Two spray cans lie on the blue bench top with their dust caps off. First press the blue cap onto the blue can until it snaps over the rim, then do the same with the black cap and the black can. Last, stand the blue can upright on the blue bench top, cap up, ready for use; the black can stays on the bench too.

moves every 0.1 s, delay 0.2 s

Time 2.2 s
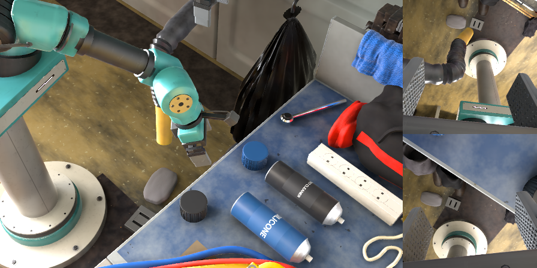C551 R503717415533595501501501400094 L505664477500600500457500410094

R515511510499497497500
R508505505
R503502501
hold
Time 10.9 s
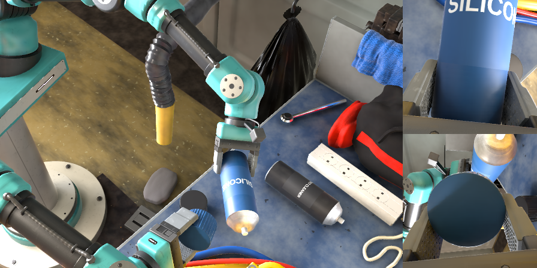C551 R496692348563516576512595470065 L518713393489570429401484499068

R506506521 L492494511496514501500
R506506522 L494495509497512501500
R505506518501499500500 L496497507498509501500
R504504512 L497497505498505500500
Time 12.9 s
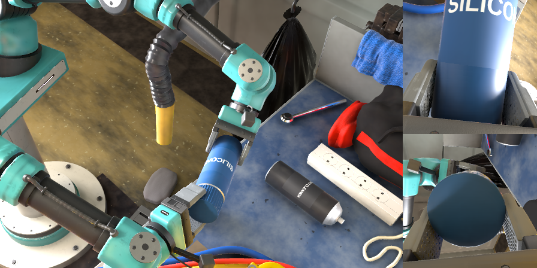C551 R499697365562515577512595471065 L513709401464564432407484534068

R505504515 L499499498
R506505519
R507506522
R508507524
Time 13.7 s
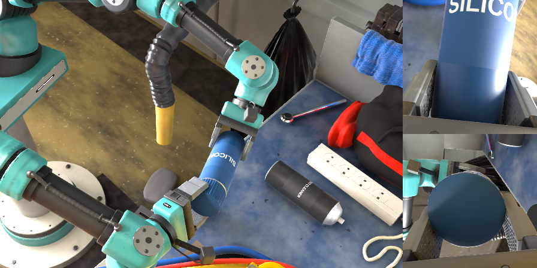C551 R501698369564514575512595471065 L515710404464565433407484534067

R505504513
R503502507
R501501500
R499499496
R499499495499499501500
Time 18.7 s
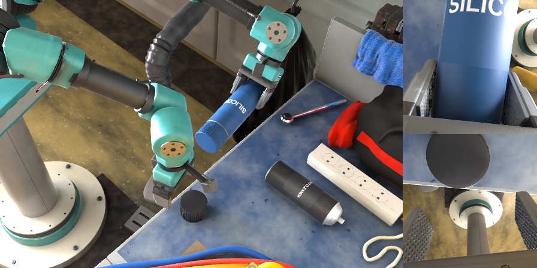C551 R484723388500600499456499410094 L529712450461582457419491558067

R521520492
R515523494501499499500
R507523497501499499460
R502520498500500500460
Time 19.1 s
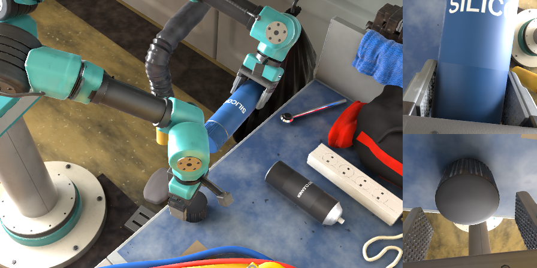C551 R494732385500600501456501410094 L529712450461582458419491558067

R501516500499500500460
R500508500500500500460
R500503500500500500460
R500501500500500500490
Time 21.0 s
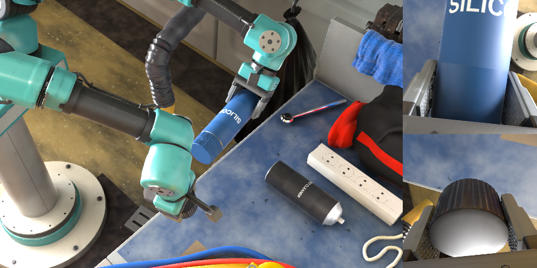C551 R487716374514595529463532413066 L524714437461582458419491558067

R485478479517496492500 L479505453498500501500
R485479479516497492500 L480504453
R485478478516497492500 L479506453
R485479478517497492500 L480509455
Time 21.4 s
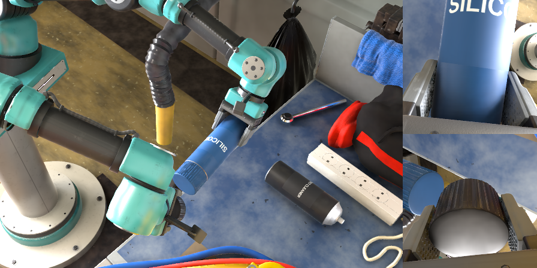C551 R480707365522582553474557422066 L515716417460581457419491558067

R485479479517497492500 L484520464
R485479480516497492500 L488530474
R487481483513497493500 L494531487
R489485485511498494500 L498528496499500501500
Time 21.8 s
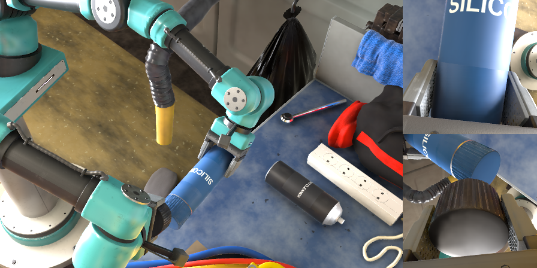C551 R474698356528566570484575436066 L508723401460581457419491558067

R492489489509498496500 L501520500
R495493492506499498500 L500513500499500500508
R498497497 L500509501499500500500
L500507501
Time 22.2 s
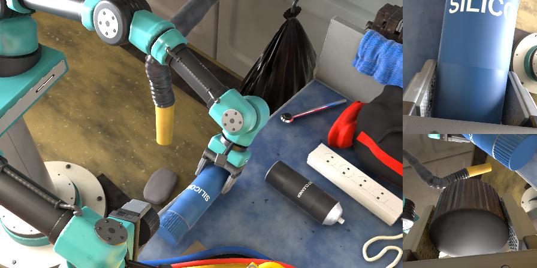C551 R470692350530551580492585449066 L507735399460581456419491558067

R500500500 L500504500
L500500500
hold
hold
hold
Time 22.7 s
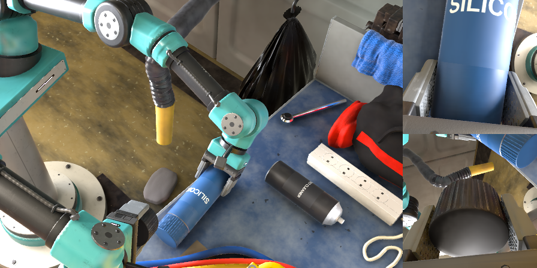C551 R470692350530551581492586449066 L507736399460580456419492558068

hold
L500501500500500500521
hold
hold
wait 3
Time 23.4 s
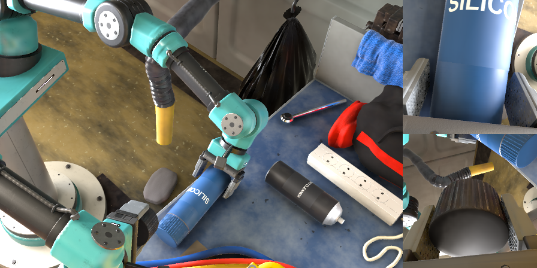C551 R470692350530551581492586449066 L507737399460580456419492558089

L500495500500500500505
L500486500
L501474500500499500500
L503462500501498499500
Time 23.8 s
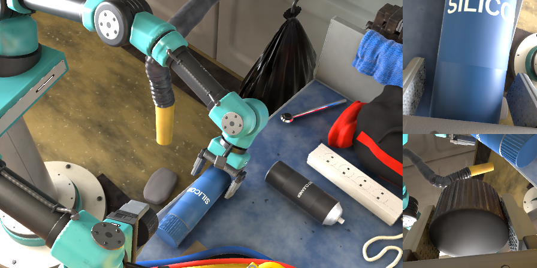C551 R470692350530551581492586449066 L507734399460580456419492558094

L509464500501494497500
L517476500502489495500
L523489500502485493500
L524496500501484492500
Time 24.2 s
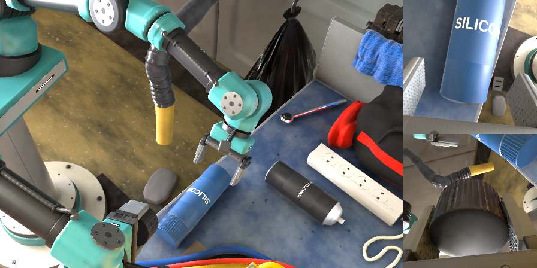C551 R470692350530551581492586449066 L511720399468583454414494550094

L525498501501484492500
L526499502500484493500
L525497502499484493500
L525496503499484492500
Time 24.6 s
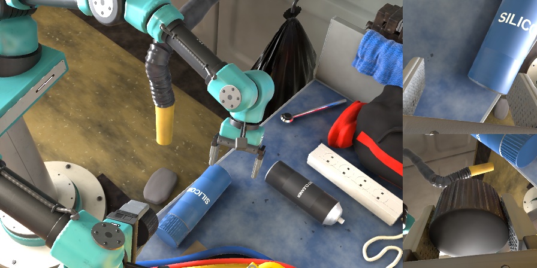C551 R470692350530551581492586449066 L522719400489586450404504527094

L525494503498484492500
L525493504497484492500
L525492504496484493500
L524491504496484493500
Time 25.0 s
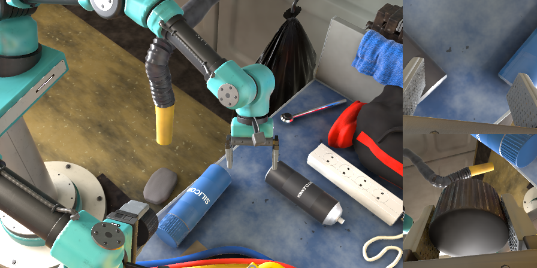C551 R470692350530551581492586449066 L532717401509585448401514506094

L523490505495484493500
L520490505493484494500
L518492506492484495500
L516492506492485496500
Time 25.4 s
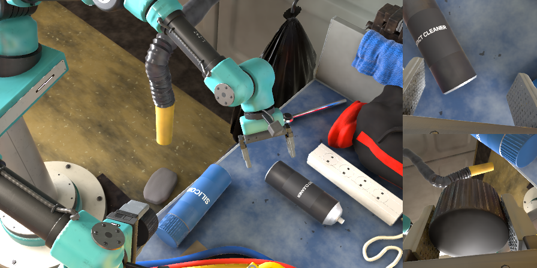C551 R470692350530551581492586449066 L542713403530579446405523481094

L511496506493485499500
L505503506493486502500
L499510508495487505500
L493517510498487508500
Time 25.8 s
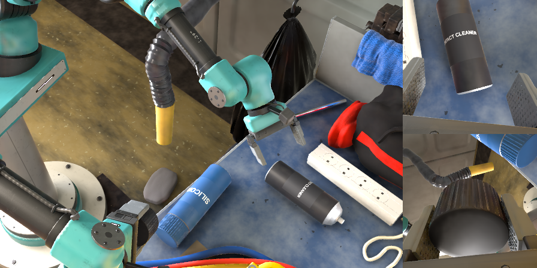C551 R470692350530551581492586449066 L548711406546571447414521454094

L488522510499487510500
L485526511500488511500
L485526510501489511500
L486523508501490509500
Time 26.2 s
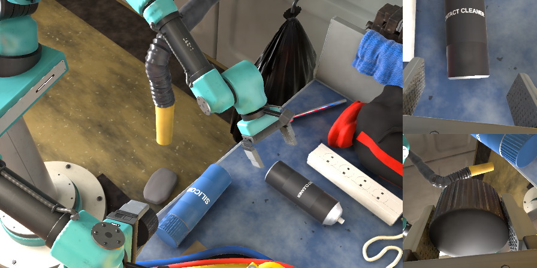C551 R470692350530551581492586449066 L544720411545577454422509438094

L488519507500492507500
L492513505500494505500
L495507503
L498503501500499501500
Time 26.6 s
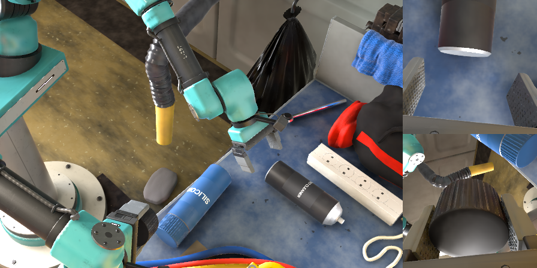C551 R470692350530551581492586449066 L539728413542581459429501430094

hold
hold
hold
L507503495
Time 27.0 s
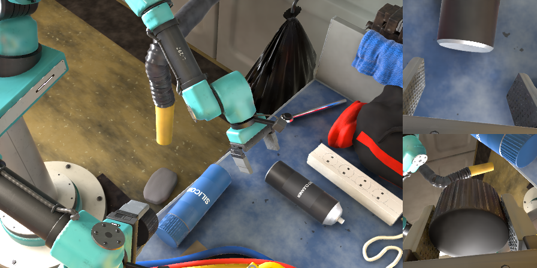C551 R470692350530551581492586449066 L538729414541582460430500428094

L514507491500499500500
L519512487
L522512486500499500500
L520513485
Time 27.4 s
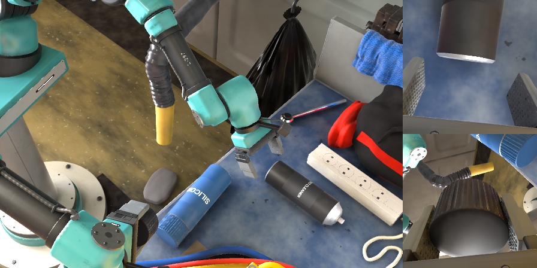C551 R470692350530551581492586449066 L542731411541582460431500428094

L516511487500499499460
L512510490500499499460
L509508492500500500460
L505504495500500500460
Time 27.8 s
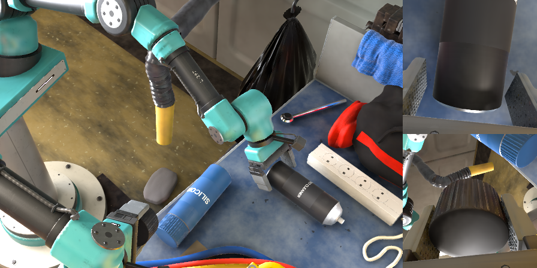C551 R470692350530551581492586449066 L551737405542582461432500427081

L502501499500500500460
L500500500500500500490
L500500500500500500490
L500500500500500500490
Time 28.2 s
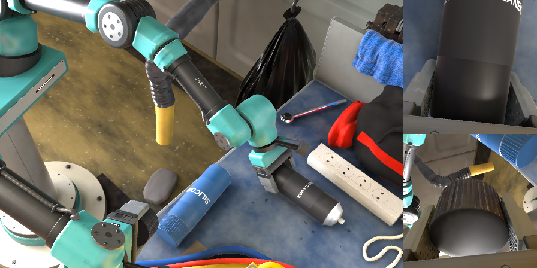C551 R470692350530551581492586449066 L552738404542582461432500427067

hold
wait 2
L500490500
L499478500
L494466500499504499500
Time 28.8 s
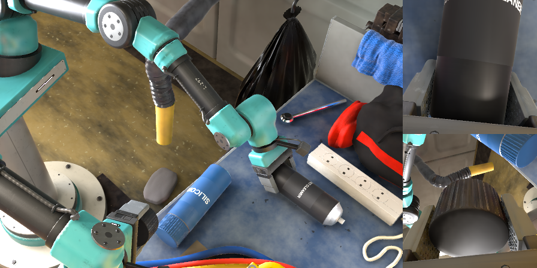C551 R470692350530551581492586449066 L552738404542582461432500427067

L488462501497509500500
L481469502495513501500
L477480502494516502500
L475486502494518502500
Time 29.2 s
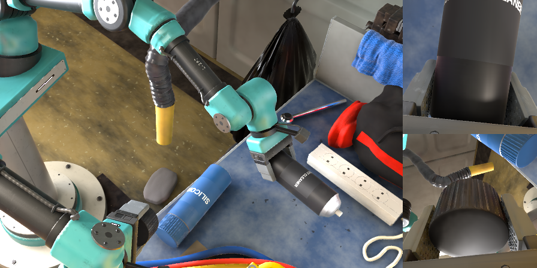C551 R470692350530551581492586449066 L548724404537581456425498434067

L474486503494518502500
L474487503494518502500
L474487503494518502500
L474487504494518502500
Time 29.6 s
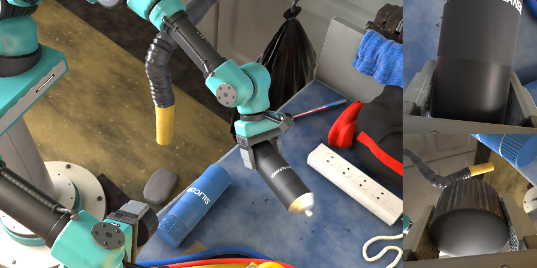C551 R470692350530551581492586449066 L535718405519578440409491459067

L475486504494517502500
L475487504495517502500
R501499501501500499500 L474486504494518502500
R507496504503499498500 L474487504494518503500
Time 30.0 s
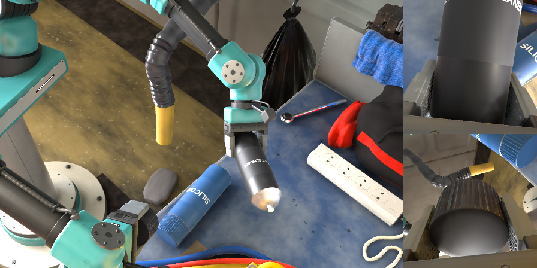C551 R470692350530551581492586449066 L524712407499573432402486486067

R515493508506498497500 L474487505494518503500
R524488514510498496500 L474486505494517502500
R531485519512497494500 L475487505494517502500
R530487521511497494500 L478489504495515502500
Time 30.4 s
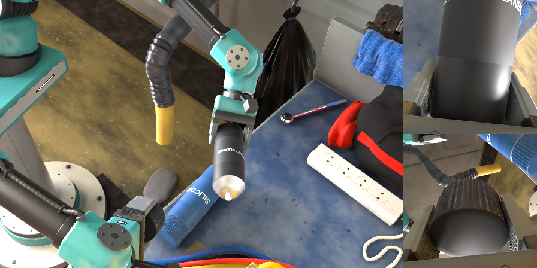C551 R476689353530542585497590457066 L513707409478568429402483514067

R526493523510498496500 L483491503496512502500
R519498523507499497500 L487492502497509502500
R514502524 L491495502498506502500
R508502519501500499500 L496497501498503501500
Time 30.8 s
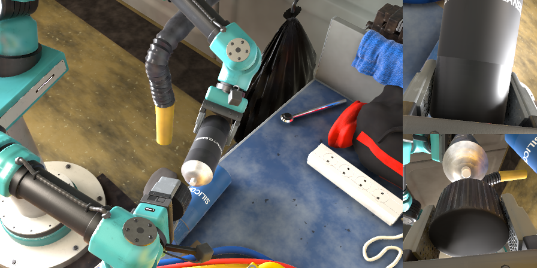C551 R486685362529529591504595469066 L505703410465564431407482531067

R505503513
R503502507
hold
hold
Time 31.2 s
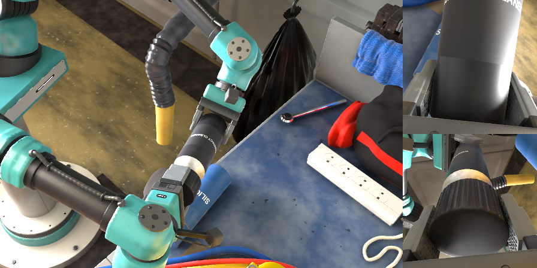C551 R490686369529527592505595471066 L504702410461562432408482536067

hold
R499500504
R499500508
R501501510
R502503509
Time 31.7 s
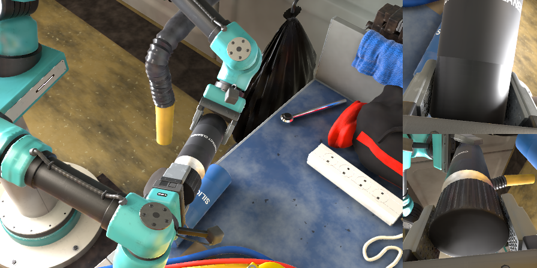C551 R490686370529527592505595471066 L504702410461562432408482536067

R502502508
R502502506
R503501506
R502501506
